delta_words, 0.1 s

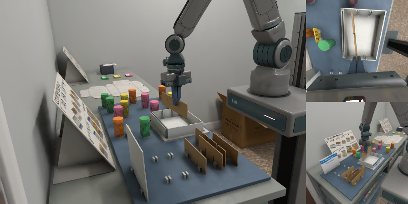R 77 321 929, 0 100 -1, 89 0 45, 2. Camera 467, -2 32 95, 100 5 0

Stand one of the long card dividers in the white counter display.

R left 9 down 9 away 23 tipaway 1 cw 6 close 2
